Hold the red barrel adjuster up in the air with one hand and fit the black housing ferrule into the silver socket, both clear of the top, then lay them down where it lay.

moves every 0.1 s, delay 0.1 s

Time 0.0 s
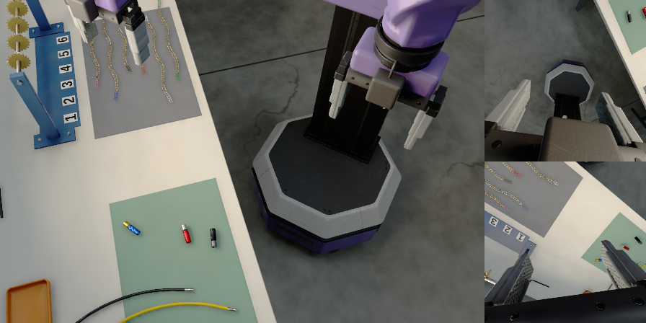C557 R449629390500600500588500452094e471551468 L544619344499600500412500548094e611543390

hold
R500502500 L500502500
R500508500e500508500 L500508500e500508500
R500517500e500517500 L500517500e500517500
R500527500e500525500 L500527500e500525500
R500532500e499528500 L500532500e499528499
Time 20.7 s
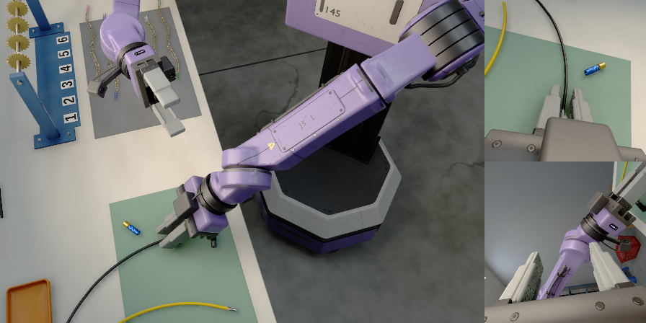C557 R473645366552500414500600500066e445650497 L465688332433570477467500594018e570609373

L500489500
L500477500
L501465500
L501452500
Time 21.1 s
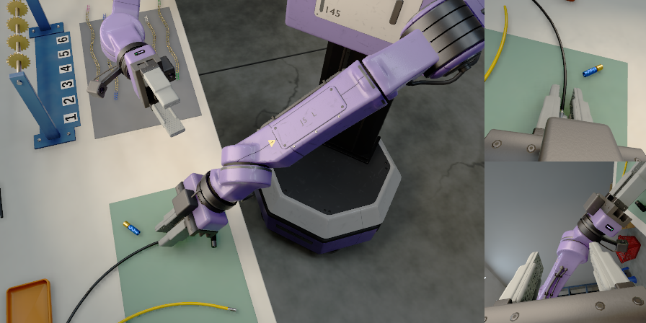C557 R473645366552500414500600500066e445650497 L465685332433570477467500594018e571608374

L501446500500500499540
L500450500501500499540
L499461500501500500540
L500478500500500500512
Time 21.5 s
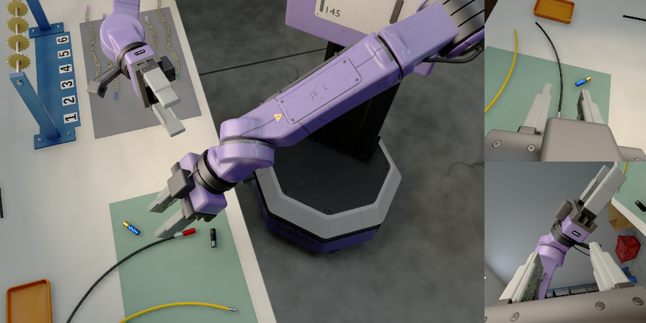C557 R473645366552500414500600500066e445650497 L465669332433570477467500594054e574599376

hold
hold
L500500500
hold
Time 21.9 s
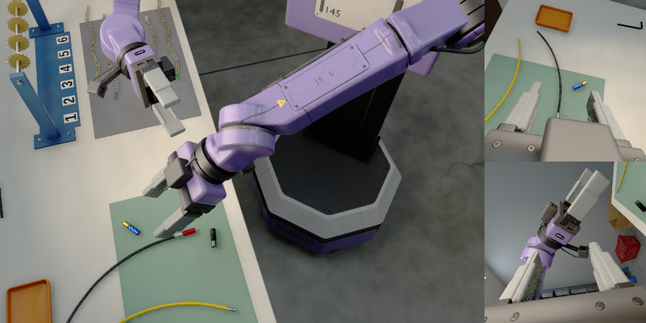C557 R473645366552500414500600500066e445650497 L465663332433570477467500594066e575597376

hold
hold
hold
hold
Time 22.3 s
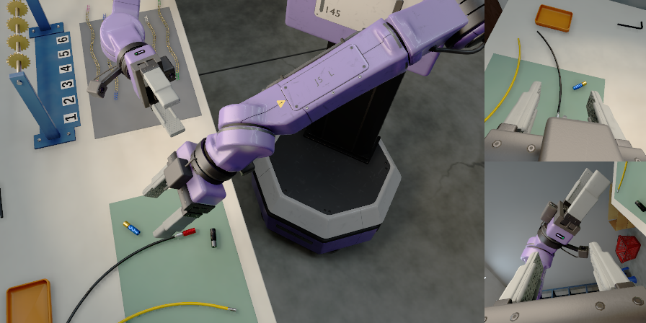C557 R473645366552500414500600500066e445650497 L465663332433570477467500594066e575597376

hold
hold
hold
hold
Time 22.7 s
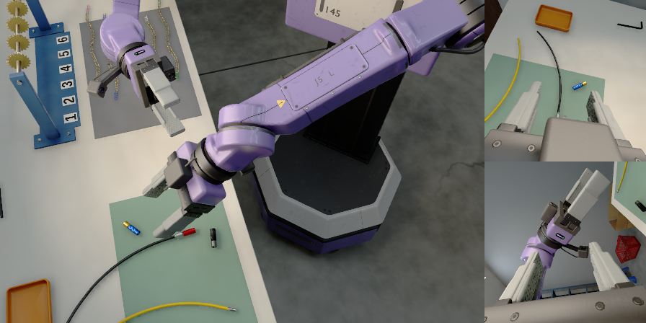C557 R473645366552500414500600500066e445650497 L465663332433570477467500594066e575597376

done
